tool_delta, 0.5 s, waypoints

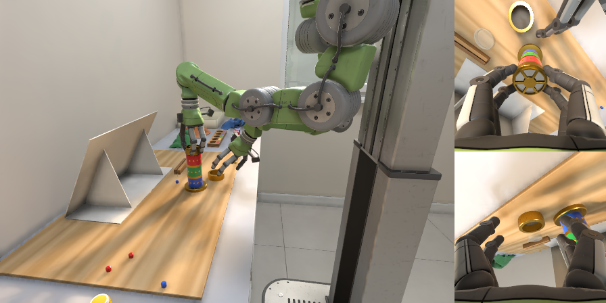R -10 391 896, -50 83 25, -63 -15 -76, 100, tips 19 -58 146, 18 58 147, -18 58 147, -18 -58 147. L -130 292 842, 0 100 0, 53 0 -85, 39, tips 19 27 146, 18 -28 146, -18 -29 146, -18 28 146. Base. Camera 1260, -1 34 94, 100 2 0

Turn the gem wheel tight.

R510593533508469482500t500500500i500500500m500500500r500500500 L499501504500500499485t499473489i502539482m502539483r502461482 B500500500
